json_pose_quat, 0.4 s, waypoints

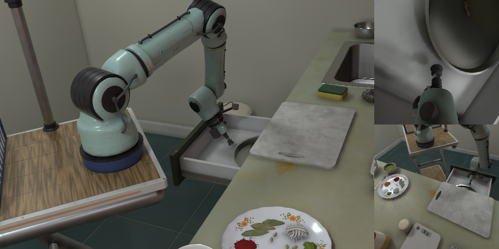R 706 207 27, 39 -31 -86, 15 -90 40, 40. Camera 203 -1128 883, 22 86 -47, 95 -30 -11
{"arm": {"position": [0.706, 0.207, 0.027], "rotation": [0.185, 0.959, 0.115, 0.183], "gripper": 0.040}}

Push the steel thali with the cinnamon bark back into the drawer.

{"arm": {"position": [0.722, 0.188, 0.018], "rotation": [0.193, 0.955, 0.115, 0.193]}}
